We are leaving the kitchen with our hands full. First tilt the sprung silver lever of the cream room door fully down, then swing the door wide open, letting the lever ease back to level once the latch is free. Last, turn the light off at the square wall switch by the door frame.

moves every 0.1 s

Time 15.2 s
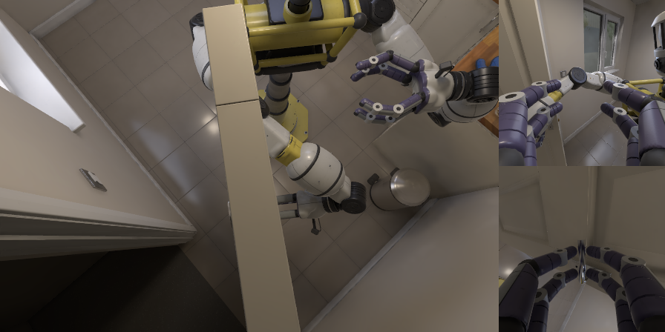C576 R519800278417555493445417489019t529478733i529522734m471521734r471478734e496716347 L583697357400507500501504600093t529560734i529441734m471441734r471559734e711796386

R519486512498497501500t500490501i500511500m500511501r500490501e515488511 Lt500499500i500501500m500501500r500499500
R520486523496495503500i500503500e511481514 Lt500501500i500498500m500498500r500502500
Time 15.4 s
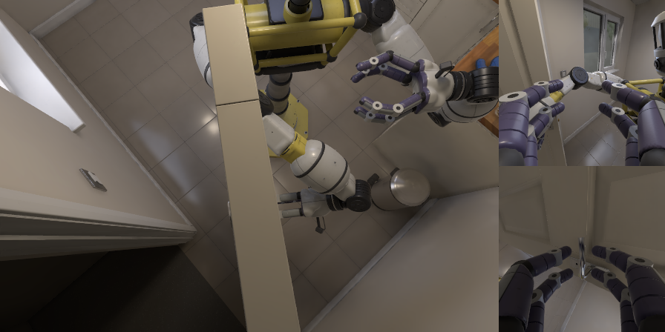C576 R523797280417555491446417489045t529465734i529536735m471535734r471465734e500714349 L583697357400507500501504600084t529556734i529446734m471446734r471554734e711796386

R510493535493493504500e501471514
R497501543492491505500i500499500
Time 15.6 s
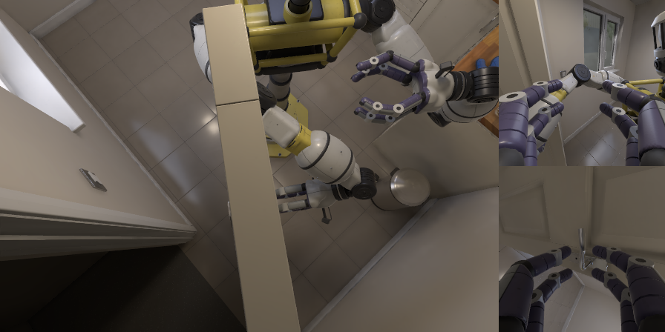C576 R526795284416553486448415490046t529465734i529536734m471535735r471465734e500708352 L583697357400507500501504600088t529557734i529444734m471444734r471556734e711796386

R488506549492490506500
R487507553492490506500
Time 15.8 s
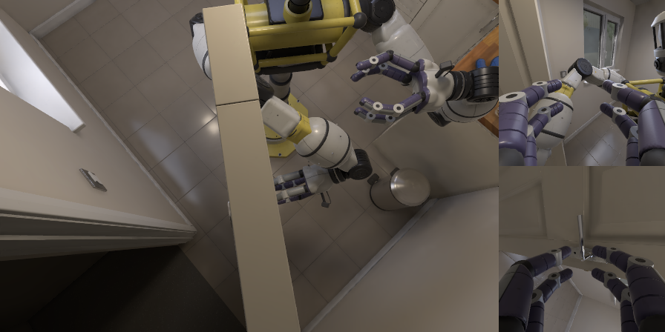C576 R524796296415546473454411493045t529465734i529535734m471535735r471465735e498700355 L583697357400507500501504600090t529558734i529442734m471442734r471558734e711797386

R485506555491491505500
R481504554491493504500e500475517
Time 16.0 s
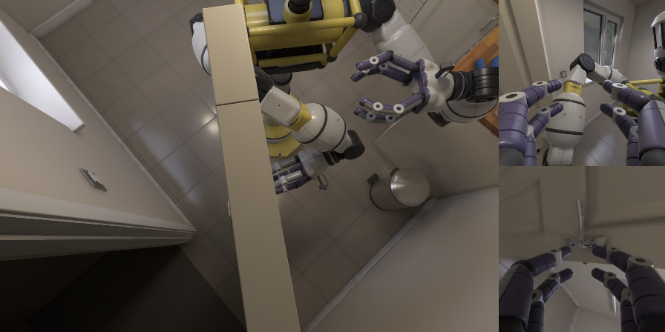C576 R521797307417540461458409497045t529465734i529535734m471535735r471465735e498694359 L583697357400507500501504600090t529558734i529442734m471442734r471558734e711797386

R474501550490496501500e496475517
R467496545490499497500e486474514
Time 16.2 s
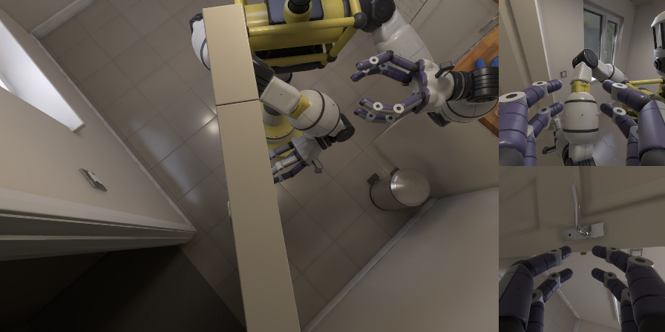C576 R516797318419534452460408502045t529465734i529535734m471535735r471465735e498688364 L583697357400507500501504600090t529558734i529442734m471442734r471558734e711797386

R460491535491503493500
R453487527491506490500
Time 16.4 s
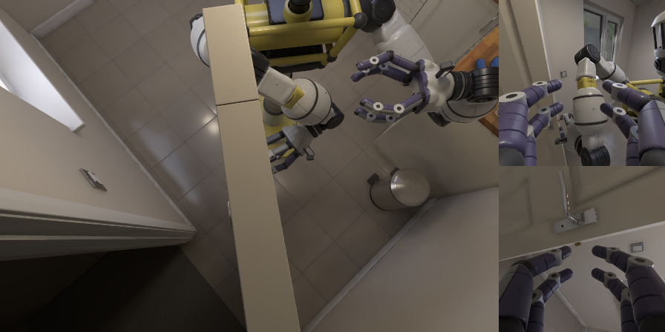C576 R508795326422534448455411509045t529465734i529535734m471535735r471465735e492681367 L583697357400507500501504600090t529558734i529442734m471442734r471558734e711797386

R452484517492509487500 L496502499501499499500
R452482509493510485500 L491505498501496498500
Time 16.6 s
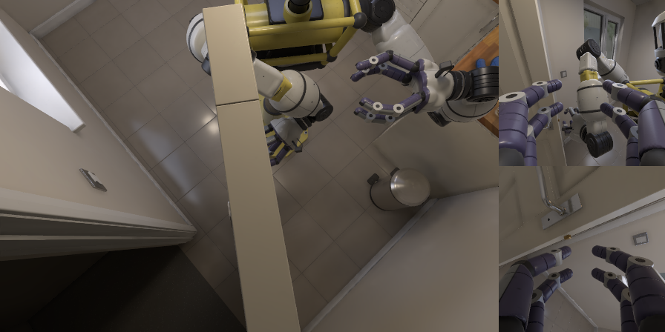C576 R500793329423536447450415515045t529465734i529535734m471535735r471465735e482675369 L583697357400507500500504600090t529558734i529442734m471442734r471558734e711796387

R452481503494511485500e432474511 L485507497502493498500
R452480500494511485500e428477514 L481509497503491497500
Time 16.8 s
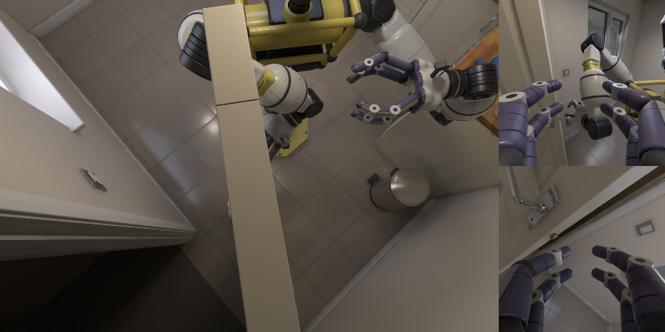C576 R488788331425543450440424525045t529465734i529535734m471535735r471465735e467669371 L579699356400509495495503600090t529558734i529442734m471442734r471558734e713795387

R454480499494511485500e426481517 L476512496504488496500
R454480498494511484500e423485520 L470516494504485495500
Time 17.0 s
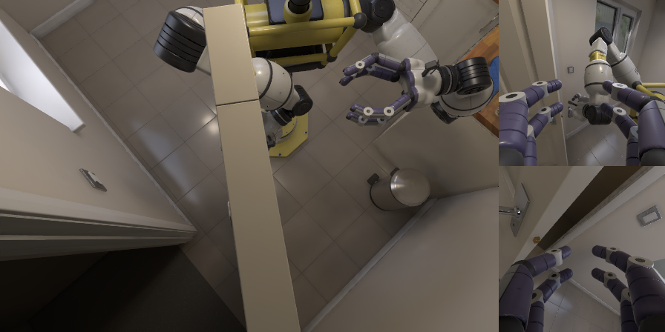C576 R479785331427550453433433532045t529465734i529535734m471535735r471465735e451665375 L575701355402512487487500599090t529558734i529442734m471442734r471558734e715791388

R453480499494510485500e421490524 L465518494504484494500
R453480499493509485500e420495528 L463518494505483494500
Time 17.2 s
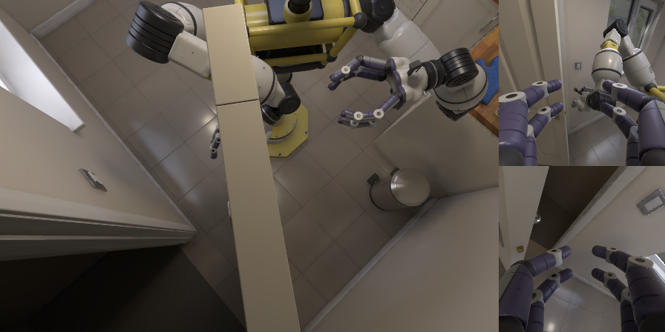C576 R469780331431557455428443540045t529465734i529535734m471535735r471465735e433662380 L567705353404516477476497597090t529558734i529442734m471442734r471558734e717785389

R452481498493509486500e421500531 L465519493505482494500
R452480498493509487500e423505534 L465517494505483494500
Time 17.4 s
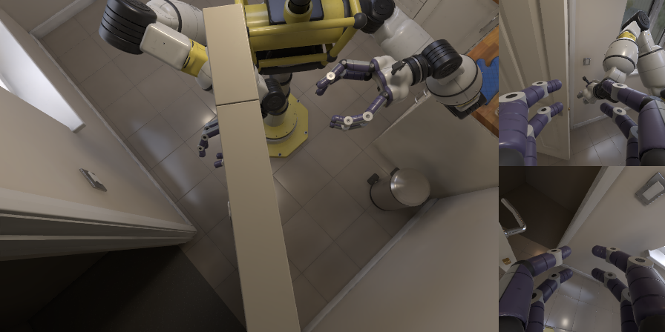C576 R459777331435562456425454547045t529465734i529535734m471535735r471465735e415662388 L559710350409522465463495593090t529558734i529442734m471442734r471558734e717776387

R453480498493508488500e426511536 L466517495505483494500
R452480497493507489500e428517538 L466517493505483494500
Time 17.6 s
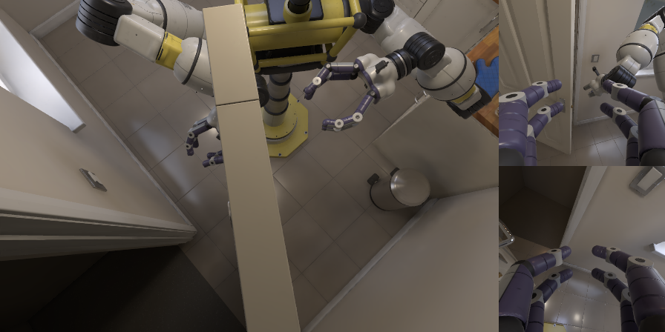C576 R449773331439567457423464553045t529465734i529535734m471535735r471465735e398665396 L552713349414527456452493588090t529558734i529442734m471442734r471558734e714767383

R450479496492508489500e429523540 L463517493504483494500
R448480496492508490500e433529540 L460518493505483493500
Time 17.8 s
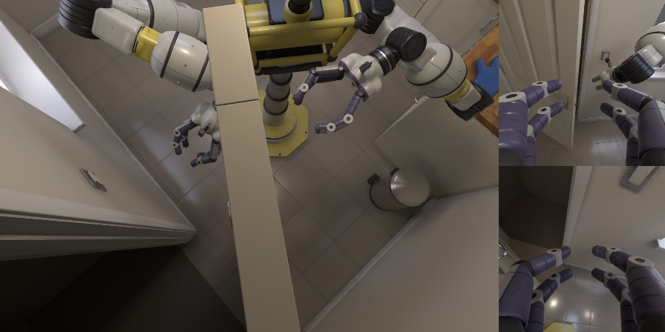C576 R439768330443570456423475559045t529465734i529535734m471535735r471465735e382670405 L545717347422531447442492581090t529558734i529442734m471442734r471558734e707758377

R449480494492507492500e440533538 L461518492505482493500
R448478493491507493500e445536536 L461519491505481493500
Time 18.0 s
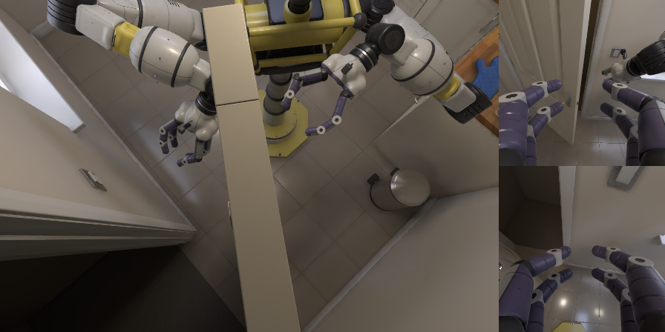C576 R428764328447572456425484564045t529465734i529535734m471535735r471465735e368678414 L537722344430537439431491572090t529558734i529442734m471442734r471558734e695748370

R449480492492506496500e454536530 L459519491505482493500e430452471
R453481490492505499500e463536522 L460519489505483493500
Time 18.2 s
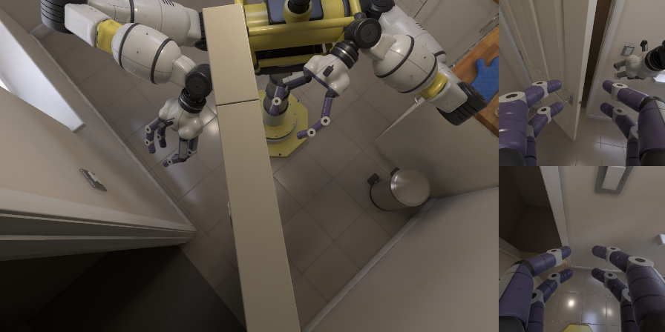C576 R417760327449573454427492568045t529465734i529535734m471535735r471465735e357687421 L529726342440542432423492563090t529558734i529442734m471442734r471558734e681738364

R455481488492504501500e465548509 L459521487505483493500
R453481487493504503500e468555498 L457521485505483493500
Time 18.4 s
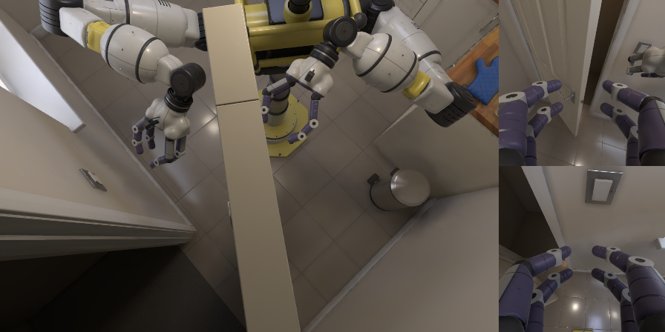C576 R410757325449572452428495569045t529465734i529535734m471535735r471465735e348698424 L523729340448546428417493555090t529558734i529442734m471442734r471558734e666730360

R452482487493504505500e473556494 L453522483505483494500
R457483486493504506500e479549493 L453524479504485494500
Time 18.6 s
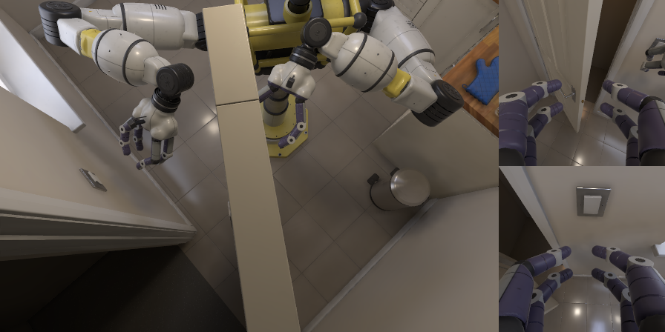C576 R398752322447569450430498571045t529465734i529535734m471535735r471465735e342710423 L512735335462552424409495541090t529558734i529442734m471442734r471558734e649724358

R463485488494504505500e485539495 L454525476503487495500e436474502
R474489492495503504500e491525497 L458524471502490497500e449475507
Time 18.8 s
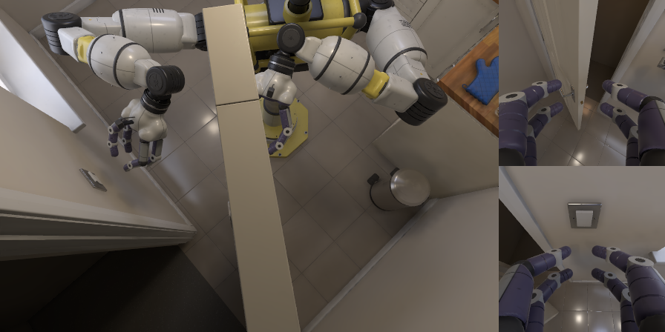C576 R391749320445566449431499573045t529465734i529535734m471535735r471465735e338720423 L505739332470556422406497534090t529558734i529442734m471442734r471558734e635719359

R484492496496502504500e496515498 L465521465502492498500e459488504
R492495497e498508498 L478518457501495499500
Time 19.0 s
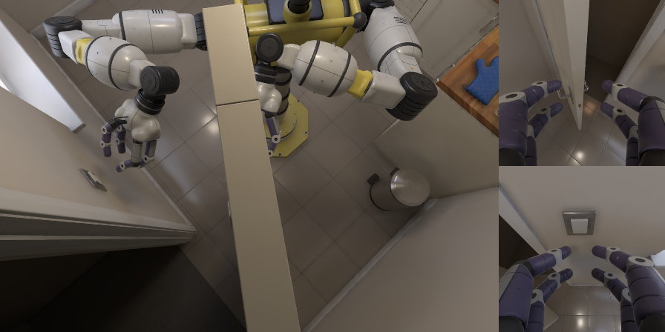C576 R386747319444565449433500574045t529465734i529535734m471535735r471465735e337723423 L496745325479558421403500526090t529558734i529442734m471442734r471558734e624715360

R496497496e499506496 L490514449500498500500
R497498497499500502500e499506497 L501509449
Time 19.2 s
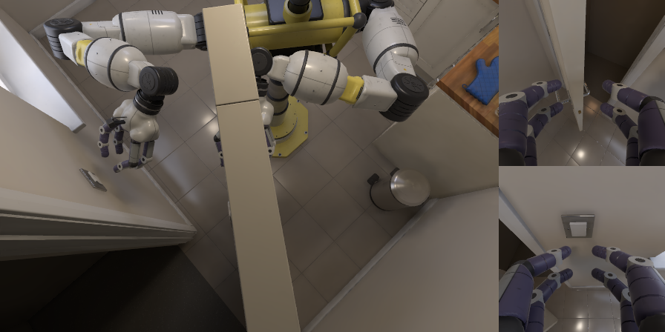C576 R384746318442563448433500574045t529465734i529535734m471535735r471465735e336725422 L492749313484560421402502521090t529558734i529442734m471442734r471558734e621717359

R497497499e499507497 L506506453
R497499499499501501500e499504498 L506504464499502502500
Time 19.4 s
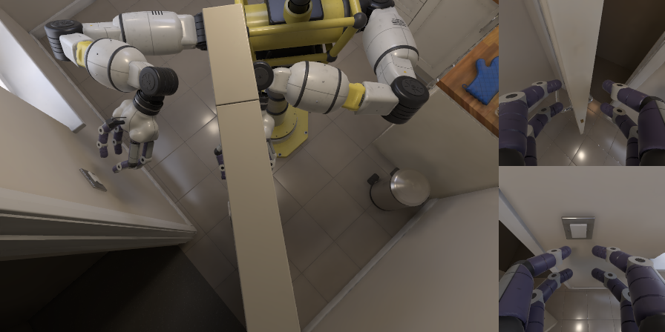C576 R383745318442562448433500574045t529465734i529535734m471535735r471465735e336726422 L493750302484560421402501521090t529558734i529442734m471442734r471558734e623719358

L504503474
R500500500 L503501486
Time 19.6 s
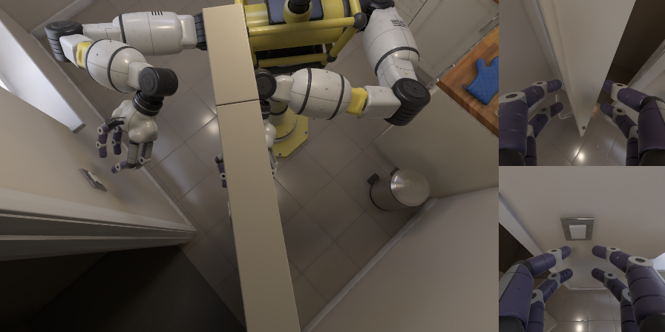C576 R383746317441562448433500575045t529465734i529535734m471535735r471465735e336727421 L494751297483560422402501522090t529558734i529442734m471442734r471558734e624721358

hold
hold
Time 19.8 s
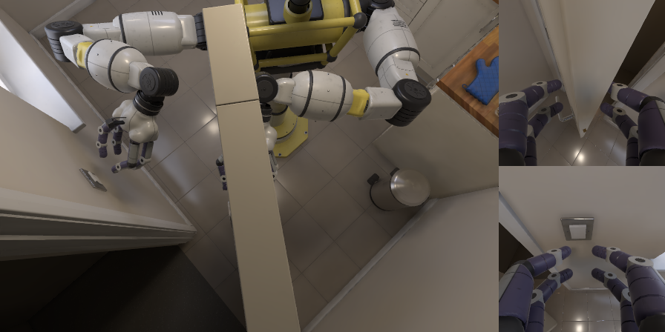C576 R383745317441562448433500575045t529465734i529535734m471535735r471465735e336726421 L494751295482559422403500522090t529558734i529442734m471442734r471558734e625721358

hold
Rt500505500i500495500m500495500r500505500 L503501500
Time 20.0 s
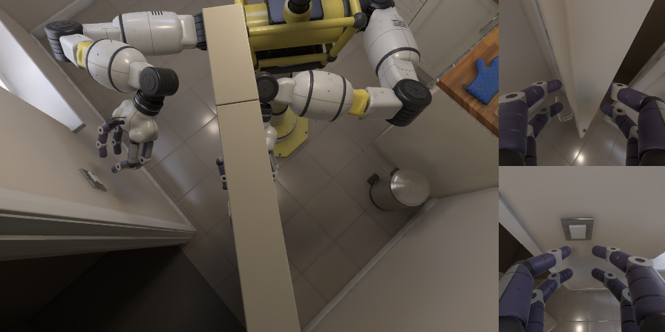C576 R383745318441562448433500575045t529465734i529535734m471535735r471465735e336726421 L494751295482559421403500523090t529558734i529442734m471442734r471558734e626721357

L506500502
Rt500505500i500495500m500495500r500505500 L511500503
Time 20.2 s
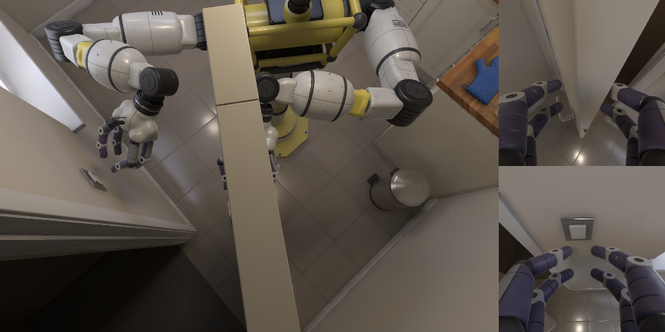C576 R383745317441562448433500575040t529467734i529533734m471533735r471467735e336726421 L495751295482559421403500522090t529558734i529442734m471442734r471558734e627722357

Rt500505500i500495500m500495500r500505500 L516500504499501500500
Rt500505500i500495500m500495500r500505500 L522500504
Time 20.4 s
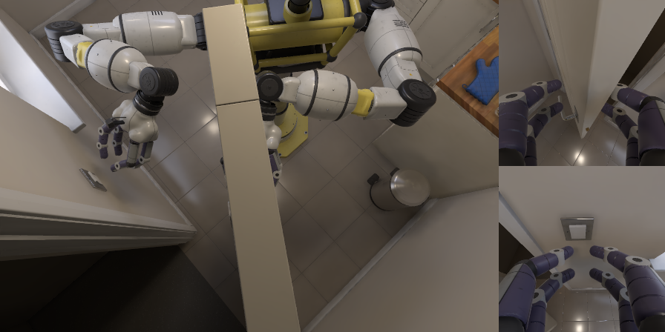C576 R383745318441562448433500575033t529471734i529529734m471530735r471471735e336726421 L498751297481558421403500523090t529558734i529442734m471442734r471558734e630722357

Rt500505500i500495500m500495500r500505500 L529500505499501500500
Rt500505500i500495500m500495500r500505500 L537501506499502500500r500496500
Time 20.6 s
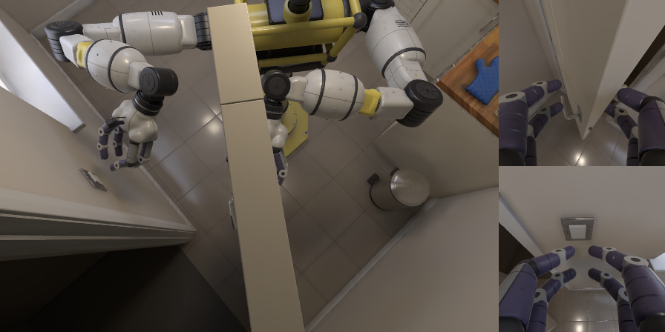C576 R383746317441562448433500575026t529475734i529526734m471526735r471474735e336727421 L504751297480557420403500524090t529558734i529442734m471442734r471564735e637722357

Rt500505500i500495500m500495500r500505500 L544501507499502500500r500492499
Rt500505500i500495500m500495500r500505500 L550501506500502500500r500492499
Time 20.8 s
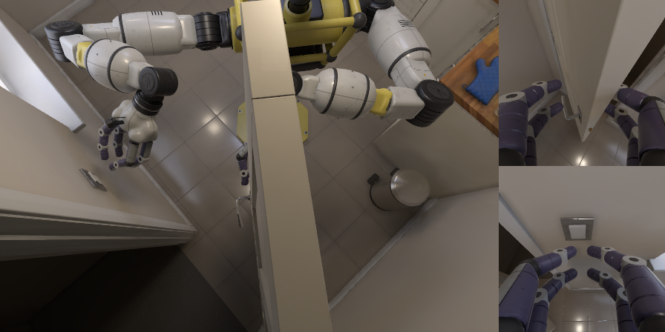C576 R383746318441562448433500574022t529477734i529524734m471524735r471476735e336727421 L510751299479555419403500525090t529558734i529442734m471442734r471563735e647724358

Rt500505500i500495500m500495500r500505500 L551501505500502500500r500491499
Rt500505500i500495500m500495500r500505500 L552500503500503499500r500493500
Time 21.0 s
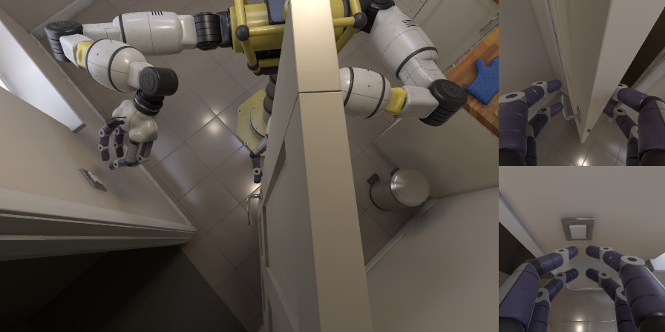C576 R383745317442562447433500574014t529481734i529520734m471521735r471480735e336727421 L523751300477554419404499527090t529558734i529442734m471442734r471558734e659726360

Rt500505500i500495500m500495500r500505500 L553500501500502499500
Rt500505500i500495500m500495500r500505500 L553500499501502500500r500499500
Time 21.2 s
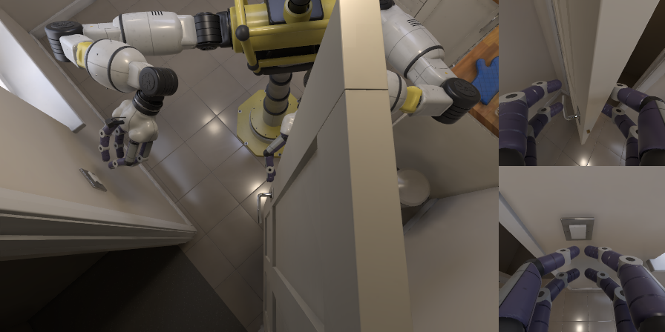C576 R383745317442562447433500574008t529484734i529517735m471518735r471483735e336727421 L535750301475553419405500530090t529558734i529442734m471442734r471556734e672728363

Rt500505500i500495500m500495500r500505500 L553501498501502500500
Rt500505500i500495500m500494500r500505500 L554501495500503499500r500502500
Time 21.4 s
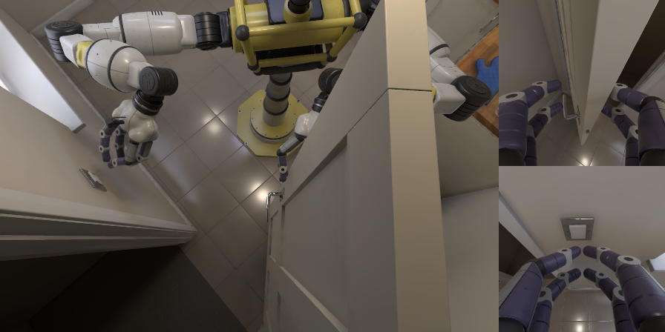C576 R383746317442562447433500574002t529487734i529515735m471515735r471486735e336727421 L545751300473553420405500532090t529558734i529442734m471442734r471555734e684731367

Rt500504500i500495500m500494500r500505500 L554500493500503499500r500502500
Rt500501500i500497499m500497499r500503499 L553501491501502500500r500501500
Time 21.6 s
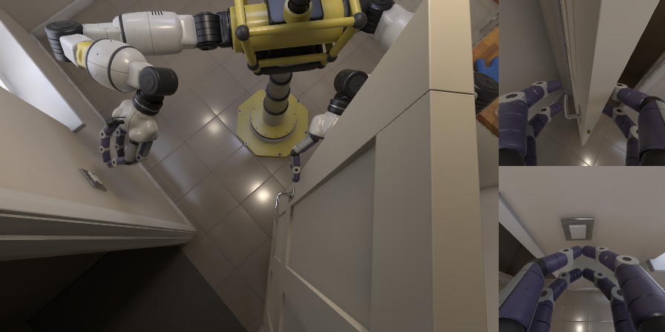C576 R383745318442562447433500574000t529489735i529513735m471512735r471488735e336727421 L557751299471552420406500535090t529558734i529442734m471442734r471558734e696735373

Rt500507497i500489495m500489495r500511495 L552501490501502500500
Rt500504499i500494498m500495498r500506498 L552500488501503500500
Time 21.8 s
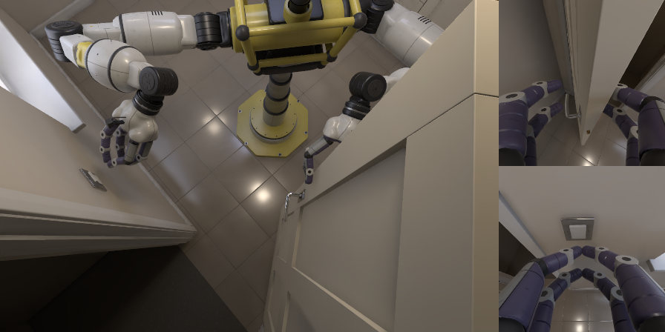C576 R383745317442562447433500574000t529489735i529512735m471511735r471489735e336727421 L565751298470552421407500536090t529558734i529442734m471442734r471558734e706739379

L553500487501503500500
Rt500503499 L552500485500503500500
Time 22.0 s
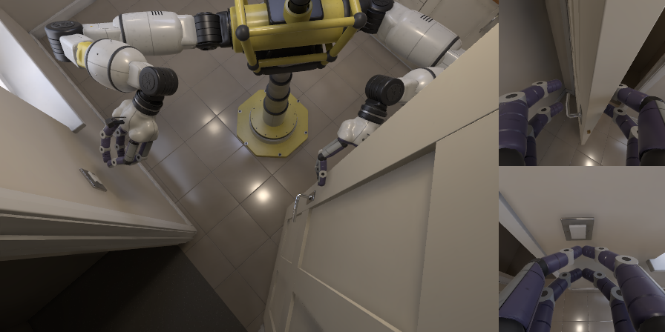C576 R383745318442562447433500574000t529490735i529512735m471511735r471489735e336727421 L578751295467553422408500539090t529558734i529442734m471442734r471560734e715742386

Ri500495498r500504498 L552500483500503500500r500497500e536513535
Rm500496498 L551500482500503500500e533510535
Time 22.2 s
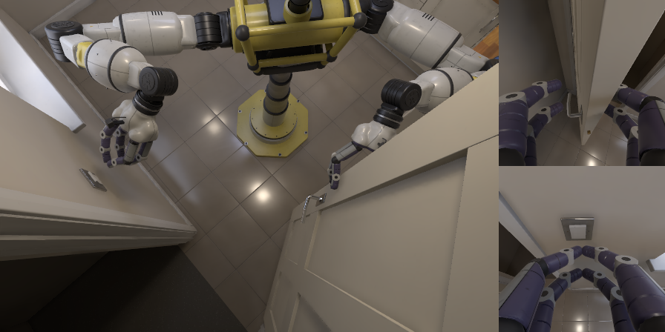C576 R383745317442562447433500574000t529490735i529512735m471511735r471489735e336727421 L586751292465553422409500541090t529558734i529442734m471442734r471560734e723746393

L551500481500503500500
L550500479500503500500r500497500
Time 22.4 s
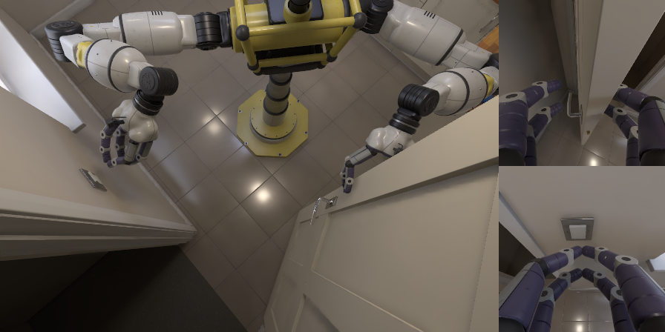C576 R383745318441562447433500574000t529490735i529512735m471511735r471489735e336727421 L599751288463553424410500544090t529558734i529442734m471442734r471559735e730748400

L549500478500503500500r500497500
Rt500503498i500496498 L547500477500504500500
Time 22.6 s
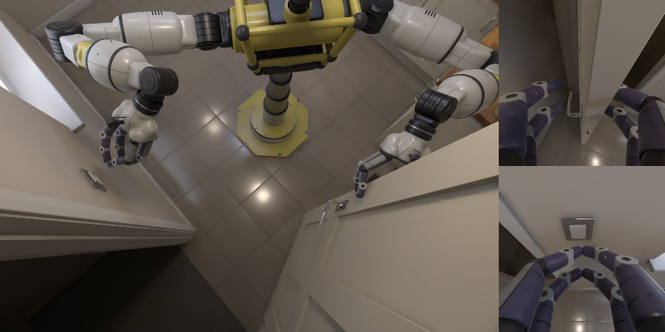C576 R383745317441562447433500574000t529490735i529512735m471511735r471489734e336727421 L609751283460553425412500547090t529558734i529442734m471442734r471558735e734750406

Rt500502498 L547500476499504500500
L547500474499503500500
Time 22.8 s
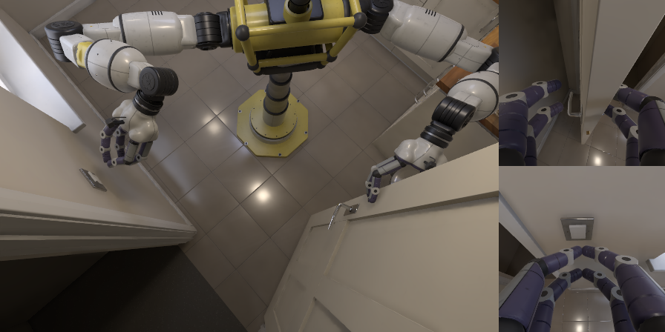C576 R383745318441562448433500575000t529490734i529512735m471511735r471489734e336727421 L619751278457553427414500551090t529558734i529442734m471442734r471558735e737753410

L546500473500503500500
Rr500503498 L545500471500503500500e505503508
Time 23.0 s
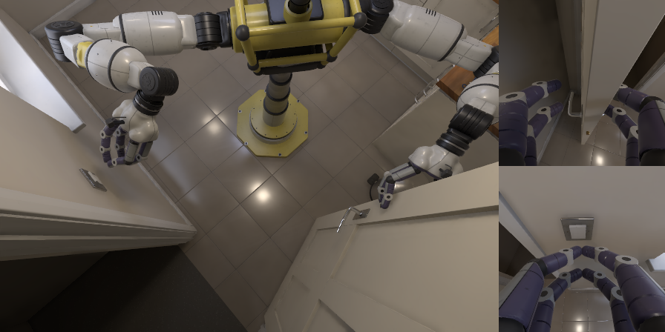C576 R383745318441562448433500575000t529489734i529511734m471511735r471489734e336727421 L629751272455554429415500553090t529558734i529442734m471442734r471558735e739755412

L544501470499503500500e502504503
L544500469499503500500r500499500e499506498
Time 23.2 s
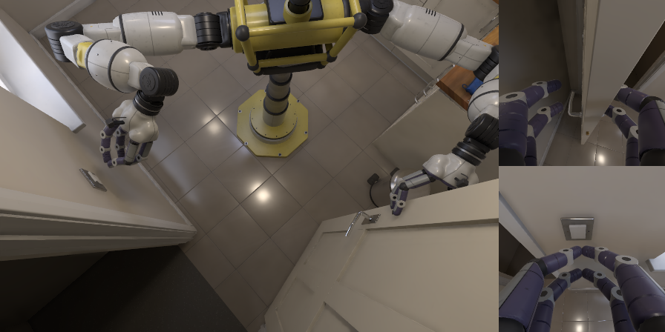C576 R383745317441562448433500575000t529489734i529511734m471511735r471489734e336727421 L636751268453554430417500556091t529558734i529442734m471442734r471557735e739755413

Ri500497499 L542501468499503500500r500499500e496506493
L541500467499503500500r500501500e494504490
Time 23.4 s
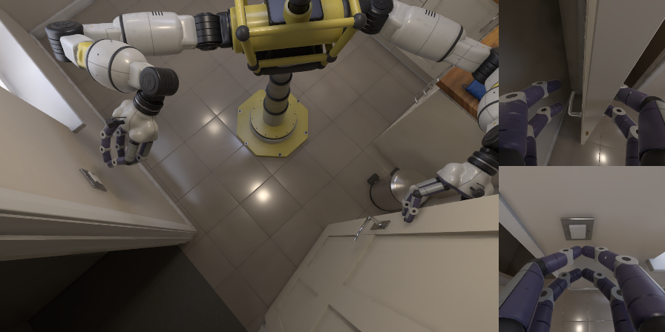C576 R383746318441562448433500575000t529489734i529511734m471511734r471489734e336727421 L647751260449554432420499560091t529559734i529442734m471442734r471557735e738757411

Rt500502499 L537500468499502500500t500499500
L533500471499502500500
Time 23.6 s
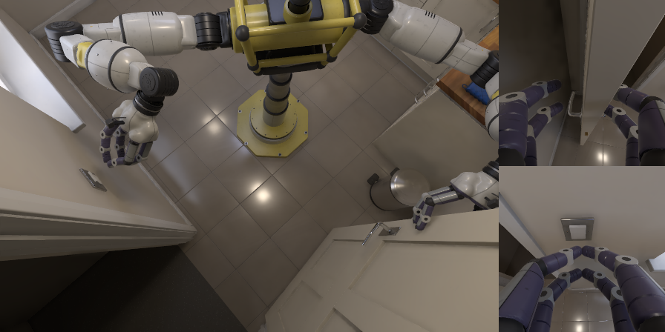C576 R383745317441562448434500575000t529489734i529511734m471511734r471489734e336726421 L653751254447553434421499562091t529558734i529442734m471442734r471557735e736757408

Rm500497499 L528502474499501499500
L521501478499500499500
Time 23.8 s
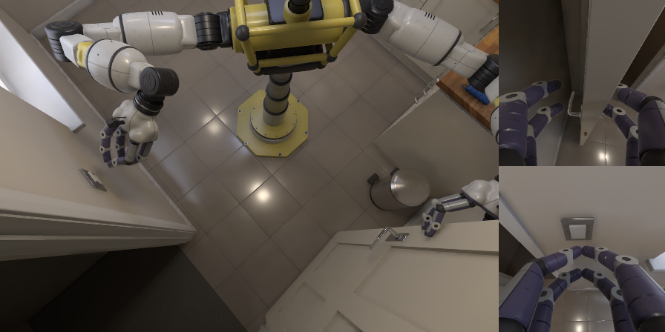C576 R383745317441562448434500575000t529489734i529511734m471511734r471489734e336726421 L661751247445553436424499565090t529558734i529442734m471442734r471558735e734758404

L516499483499500499500
Rr500503499 L511499488
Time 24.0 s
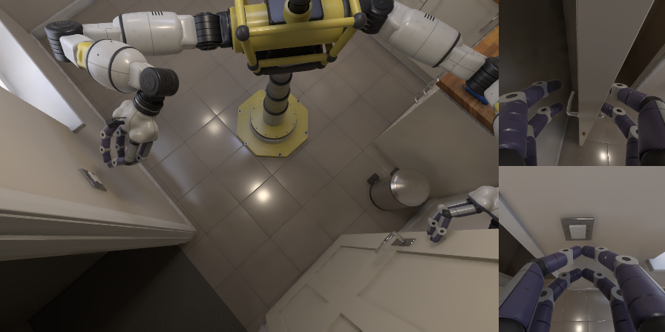C576 R383745317441562448434500575000t529489734i529511734m471511734r471489734e336726421 L664751244444553436425499566090t529558734i529442734m471442734r471558735e731758402

L507500491500499499500
L504500495
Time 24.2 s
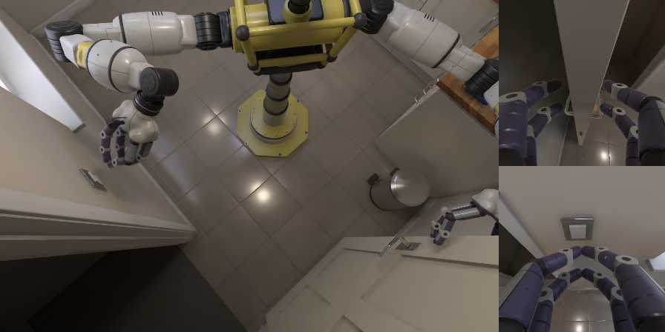C576 R383745317441562448434500575000t529489734i529511734m471511734r471489734e336726421 L666751242444553437425499566090t529558734i529442734m471442734r471558735e730758400

L503499497
Ri500498499 L502500498
